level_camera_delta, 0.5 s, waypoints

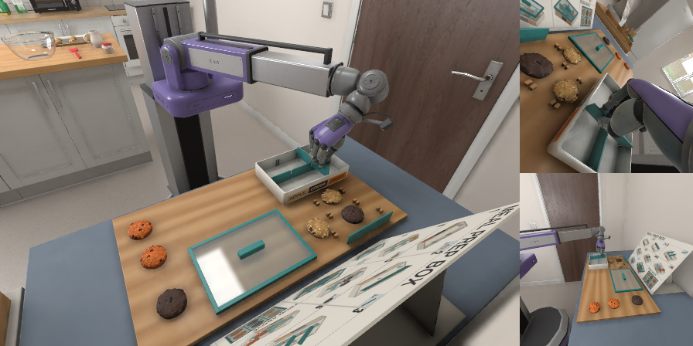R 168 441 590, -14 99 8, -84 -8 -54, 0, tips 14 40 122, 24 54 121, 5 53 123, -8 29 64, -17 31 56. Base. Camera 511, 0 63 78, 100 0 0

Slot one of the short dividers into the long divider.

R500503499500500500503t500497500i500502501m500502500l501500501 B500500500
